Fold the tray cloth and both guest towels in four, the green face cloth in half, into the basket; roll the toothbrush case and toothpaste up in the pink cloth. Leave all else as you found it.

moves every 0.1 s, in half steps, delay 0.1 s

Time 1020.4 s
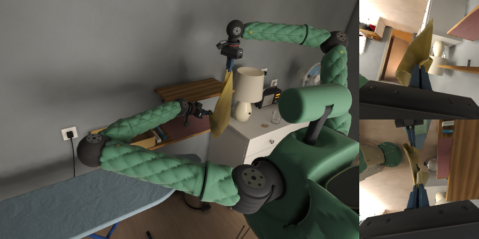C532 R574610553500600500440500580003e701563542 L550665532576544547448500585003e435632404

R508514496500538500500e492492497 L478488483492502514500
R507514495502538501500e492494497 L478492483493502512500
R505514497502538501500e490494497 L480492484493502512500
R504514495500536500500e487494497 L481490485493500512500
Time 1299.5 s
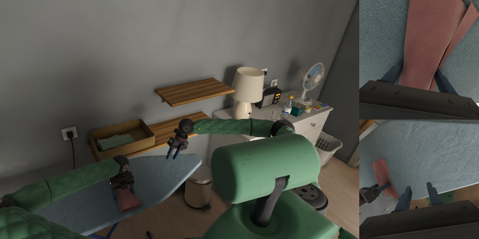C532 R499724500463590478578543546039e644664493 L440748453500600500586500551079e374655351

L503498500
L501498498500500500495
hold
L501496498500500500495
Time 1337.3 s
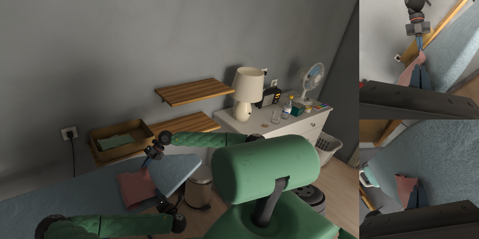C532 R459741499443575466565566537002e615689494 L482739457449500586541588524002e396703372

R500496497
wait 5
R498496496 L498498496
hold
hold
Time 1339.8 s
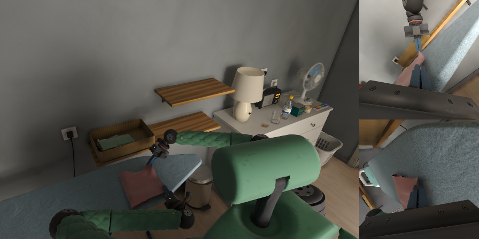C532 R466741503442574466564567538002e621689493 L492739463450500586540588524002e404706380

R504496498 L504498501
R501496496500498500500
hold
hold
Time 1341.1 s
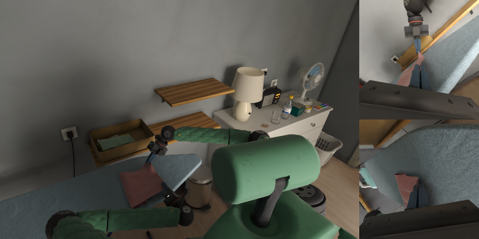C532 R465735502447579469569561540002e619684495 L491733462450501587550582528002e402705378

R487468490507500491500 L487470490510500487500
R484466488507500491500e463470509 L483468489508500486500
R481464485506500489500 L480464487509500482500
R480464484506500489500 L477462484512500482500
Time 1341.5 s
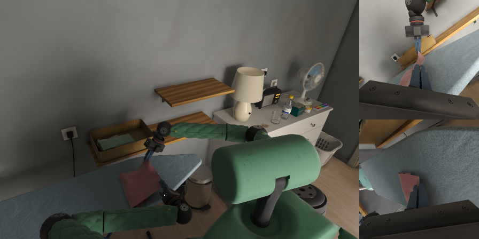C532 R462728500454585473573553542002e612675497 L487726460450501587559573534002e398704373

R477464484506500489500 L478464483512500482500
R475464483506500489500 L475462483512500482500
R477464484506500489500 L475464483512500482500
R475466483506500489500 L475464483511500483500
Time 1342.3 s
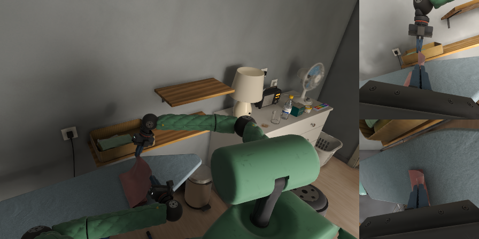C532 R451715494466592481580539546002e597664499 L476713454450501587576549543002e389703359

R466472478506500489500 L463472476512498482500
R466474478506500489500 L466474475512500482500
R465476477506500489500 L465476477512500482500
R466480475506500489500 L465480477511500480500
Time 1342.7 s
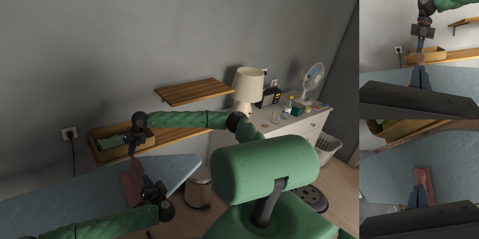C532 R443710490475596485583530548002e585657498 L468708449450500587582533547002e384701349

R465484477507500491500 L463484476512500479500
R465488477506500492500 L463488476513500480500
R463490476505500491500 L463488476512500482500
R463488476505500491500 L462490474512500482500e477482439
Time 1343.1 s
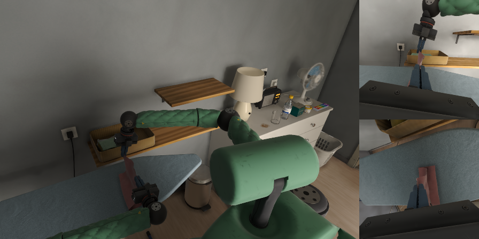C532 R435708485481598489584522549002e573653496 L459705444450500586585516550002e379700336

R463488476506500492500 L462490474512500482500
R463492476506500492500 L463490476511500480500
R466496475506500489500 L463496476511500480500
R465500477506500489500 L460502476512500482500
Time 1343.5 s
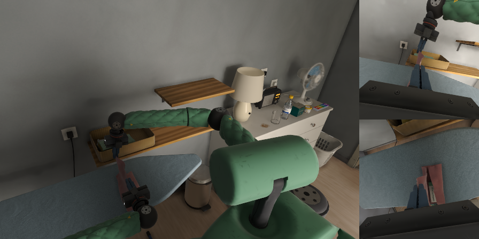C532 R426707480488599493586514550002e561649492 L450704438450500587587499550002e375697322

R463502476506500492500 L459504475512500482500
R465504477506500492500 L462506474511500480500
R466506478506500492500 L462506474511500480500
R465506477505500491500 L462506474512500482500
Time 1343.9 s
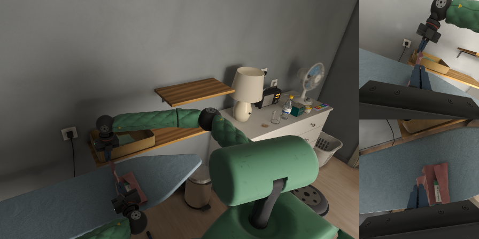C532 R416708474496600498586505550002e545647485 L439706432450500587585480549002e372694304

R467510477505500491500 L463510476512500482500e495480442
R467514477505500494500 L465516477512500479500e497480446
R468520479 L466520478512500479500
R469522481502500497500 L469522478511500480500
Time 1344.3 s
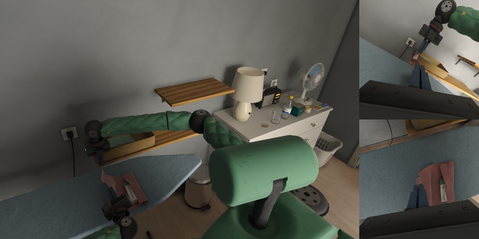C532 R409711470501600500586499550002e537647481 L432709428450500587581465547002e372691295

R469522481 L468524479511500483500
R469522478502500497500 L466524478512500482500
R471522479 L469524478511500480500
R471522479501500498500 L472524480511500480500
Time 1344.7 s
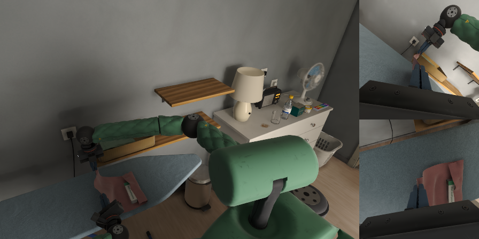C532 R402717465503600501586497550002e528649475 L424714423450500587575450543002e372689284

R477524484501500498500 L475526483511500483500
R481528485 L478528485510500485500
R480526487503500500500 L478528485508500483500
R480526487504500498500 L480528487509500482500
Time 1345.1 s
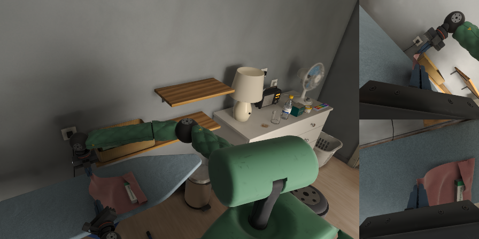C532 R395724462505600502586495550002e519654469 L417722419450500587566436538002e373687275

R481524485502500497500 L480528487510500485500
R483526486 L480528487510500485500
R484526488501500498500 L481526485510500485500e500492490
R484526488 L483526486508500483500e501492493
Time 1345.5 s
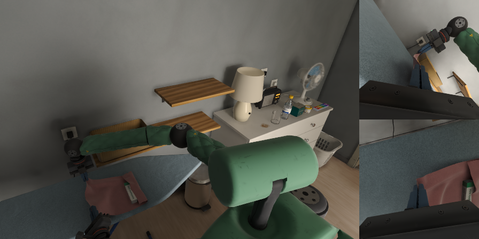C532 R390730459506600503586493550002e513657463 L412728417450500587558426533002e374686271

R486524489501500498500 L485524490508500483500
R487520490502500497500 L487524490508500486500
R489520491 L487524490508500486500
R490520490 L489522491508500486500
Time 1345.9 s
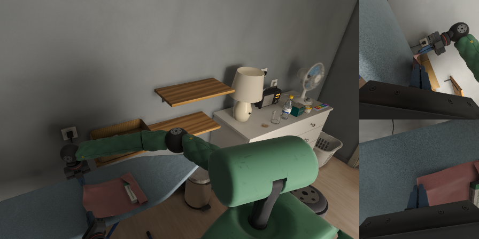C532 R387735457508600504586491550002e510659459 L409734415450500587550419529002e374686269

R492520494501500498500 L491520493506498489500
R494520495 L492516494505498491500
R497518495 L497512495503500492500
R498514496 L498510496
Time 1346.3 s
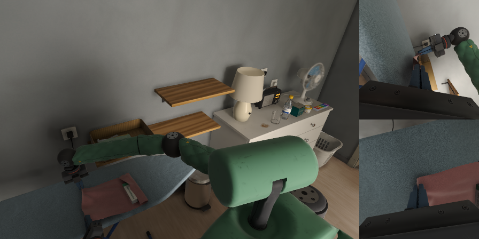C532 R385741456509599505586490550002e506663455 L406738413450500586543413525002e375687268

R498512496 L498508496501500498500
R500514497 L498508496501500498500
R500514497 L498506496502500497500
R501510496 L500504497
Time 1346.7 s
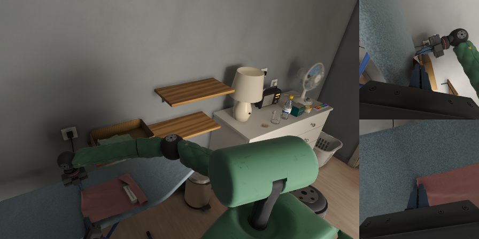C532 R384745455509599505586490550002e505665453 L405741413450500587541412524002e375687267

R501504496 L501502498
R501500498
hold
hold
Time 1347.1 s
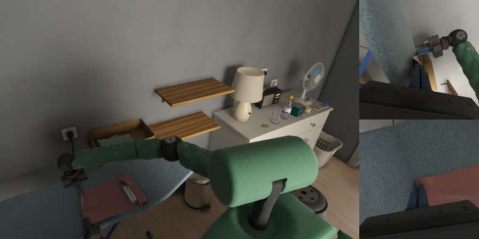C532 R383746455509599505586490550002e504666453 L405742412450500587541412524002e375687267

hold
hold
R506496499
L504496501
R506496499
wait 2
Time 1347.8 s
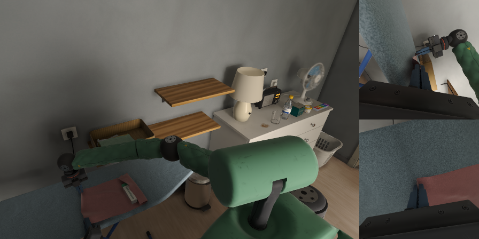C532 R384746455509599505586490550002e504666453 L405742413450500587541412524002e375688267

hold
R501494498502500501510 L503494500501500498510
R498494496503500500516 L501492498501500498511
R495494493 L500492497
R492496491500500500508 L498492496
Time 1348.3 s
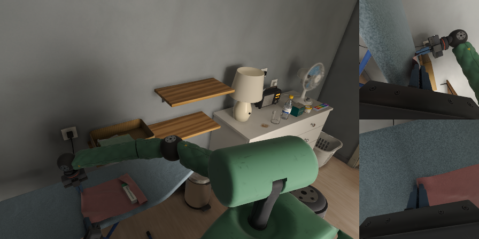C532 R383746455509599506586489550012e504666453 L405741413450500587540412524013e375687267

R493496492498500503500 L498492496
R493496492497498508500 L498492496
R494496495 L500494497
R495496496498500503500 L501496496
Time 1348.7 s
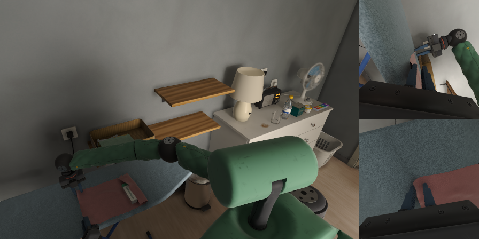C532 R381746453506600504586492551020e503666451 L404740412450500587540411523013e375686266

R492496491496500505500 L500496487
R489496488498500506500 L499496479
R486494486498500506500 L500496474
R484490488497500508500 L500496474499498502503
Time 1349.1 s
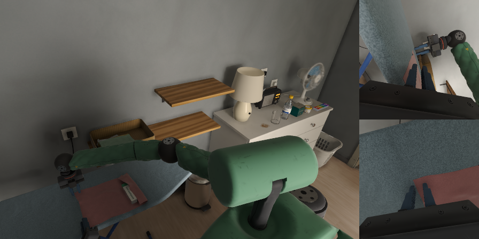C532 R378746452504600502586495551020e502667450 L404740409450500587540411523013e375684264

R489482491 L506494474498498506500
R497472495498500503503 L512492476497500508500
R499464494 L513490474495500509500
R502460497500500500504 L513490474495500509500
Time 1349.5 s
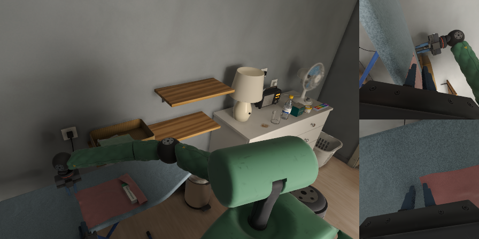C532 R375743450500600500586500551020e502666450 L404739404449500586543413525016e376682260

R507460498 L516490474494500511500
R512464502 L519490479493500512504
R525470510 L526492493490500515500
R541474520500502500503 L535492505489500520508
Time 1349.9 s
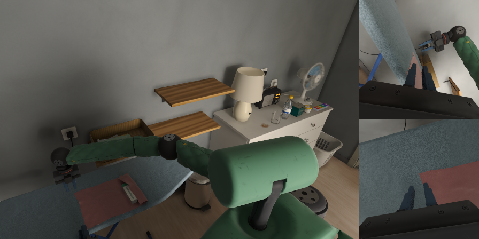C532 R376734450500600500586499551024e504661453 L407738399449500586550419530020e376680257

R551478525 L541492512488500521500
R554478528 L544494515487500523504e495526532
R556480526 L543494514487500523500e495524535
R557480528500500500503 L544494515487500523506
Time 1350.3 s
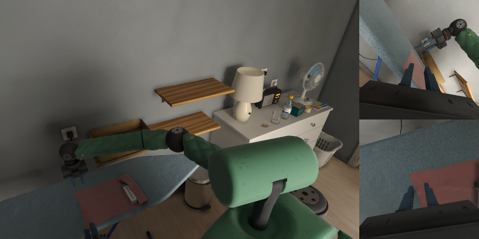C532 R385731455500600501586500550027e512659462 L415737401449500586561429536028e376684261

R562482529 L546496519487500523500
R568486534 L551498523488502521507
R574490539 L551498525488500521500
R578494539 L553500530489500520507
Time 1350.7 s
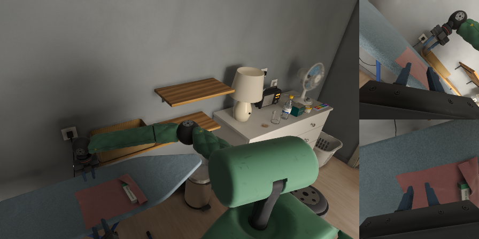C532 R400727463500600501586500550030e528656475 L426737406450500586573446543041e376694272

R580496538 L555502531491500518500
R583494540e563496537 L556502529489500520507e504542562
R583494540 L556500529489500520500
R581494539 L553500530488500518507
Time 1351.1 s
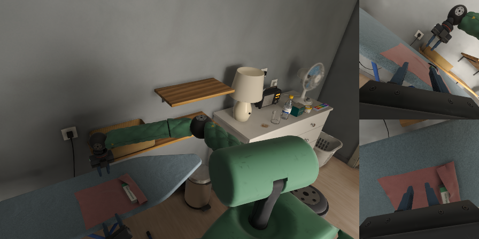C532 R415727471500600501587500550030e541654483 L436738412449500586579459546055e377702281

R583496540 L555502531488500518500
R580494541 L555500531489500520507
R580494541 L554502528491500518500e515538565
R577494538499498502500 L553502527491500518505e513532564
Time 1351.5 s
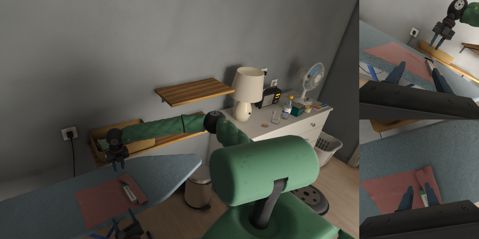C532 R432727480500600501587500550030e558653491 L447738418449500586583475549069e380711294

R572496535498500503500 L547502527490500515500
R565496531496500505500 L540504524493500512503
R559498529495500506500 L535506520495500509500
R556498526495500506500 L531506519495500509504
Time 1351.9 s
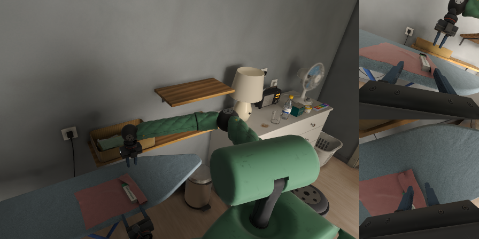C532 R447726488497600499586503551030e574653496 L457740424449500586586488550077e383719306

R556496526494500508500 L532506521495502509500
R554496525495500509500 L531506519495500509504
R553498524497500508500 L529506518497500508500e513514541
R547498522495500506500 L528504517495500506500
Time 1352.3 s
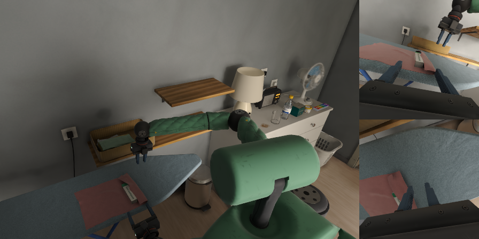C532 R460726494491599495586510550030e593655499 L464742429449500586586496551085e388724316

R530496514496500505500 L520502511496500505500
R518498507e510506500 L510500503
R507496501e493500499
L501498498
